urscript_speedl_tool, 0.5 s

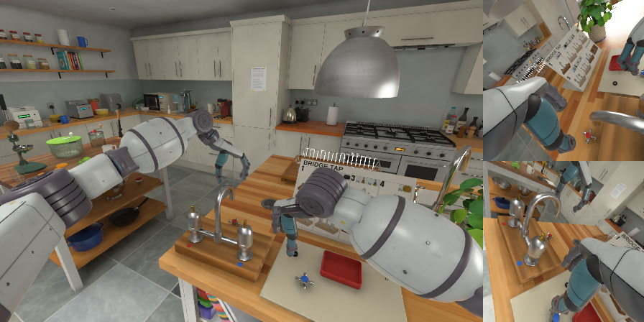R 127 455 506, -1 100 0, -18 0 98, 73, tips 21 11 153, 30 104 155, 6 105 155. L -37 378 762, 0 100 0, -93 0 -37, 73, tips 21 -11 153, 30 -105 155, 6 -105 155. Base. Head 23 22. Camera 618, 0 38 93, 100 0 0

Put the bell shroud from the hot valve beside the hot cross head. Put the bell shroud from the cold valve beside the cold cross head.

speedl(in_tool([0.094, 0.063, -0.062, 0.01, 0.00, 0.26]), a=5) # right
rq_move(116) # right
set_thumb([0.000, 0.007, 0.000]) # right
set_index([0.000, -0.011, 0.000]) # right
set_middle([0.000, -0.007, 0.000]) # right
speedl(in_tool([0.056, 0.152, -0.061, 0.00, 0.01, -0.41]), a=5) # left
rq_move(120) # left
set_thumb([0.001, -0.019, -0.001]) # left
set_index([0.000, 0.014, -0.001]) # left
set_middle([0.000, 0.007, 0.000]) # left
set_base([0.000, 0.000, 0.000])
set_head([0.00, 0.00])
